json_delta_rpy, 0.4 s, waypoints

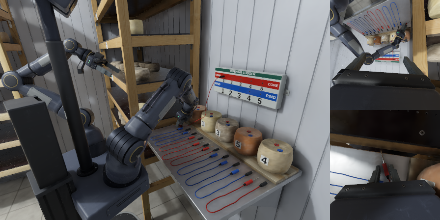R 590 -29 899, 5 47 -88, 99 -12 0, 26. L 230 104 1292, 52 -63 -58, 77 64 0, 110. Base. Camera -213 -681 1404, 67 65 -36, 68 -73 -5

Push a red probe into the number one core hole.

{"right": {"position": {"x": 0.5, "y": -0.1, "z": -3.5}, "rotation": {"roll": -0.1, "pitch": -0.5, "yaw": 0.0}, "grip": 0.00}, "base": {"forward": -0.2, "left": 0.0, "turn_left": 0.0}}
